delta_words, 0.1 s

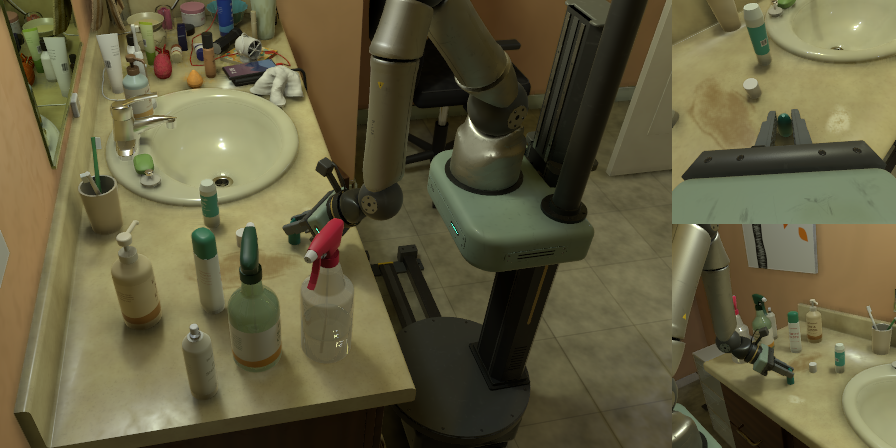R -63 803 969, -70 60 39, 48 0 88, 20. Camera 846, 2 64 77, 100 -2 0

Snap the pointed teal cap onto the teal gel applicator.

R left 2 up 13 away 1 close 5
